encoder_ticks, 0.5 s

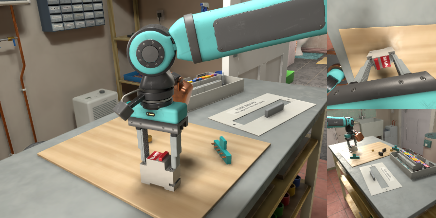R joints -39 12 89 0 79 115, 617 456 68, 0 0 -100, 97 26 0, 61. Base. Camera 235 829 377, 65 -67 -35, -73 -68 -6
1600,2184,3057,2047,2947,3352,61,0,0,2048

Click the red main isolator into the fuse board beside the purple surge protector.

1600,2186,3055,2047,2949,3352,33,0,0,2048
